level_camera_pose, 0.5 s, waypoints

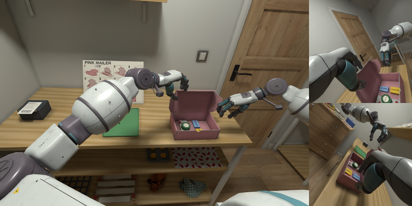R 420 503 659, -25 95 18, -97 -25 -1, 35, tips 21 30 153, 30 85 155, 6 86 154. L 144 373 649, 47 83 31, -61 56 -56, 44, tips 21 -26 154, 30 -90 154, 6 -90 155. Base. Camera 649, 3 56 83, 100 -6 0
R605626415475595518403475499035t500500500i500500500m500500500 L536593412547583531439556444044t500500500i500500500m500500500 B500500500

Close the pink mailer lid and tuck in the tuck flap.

R614616417446583518418444512038t500499500i500502500m500502500 L523599416557581511432555452044
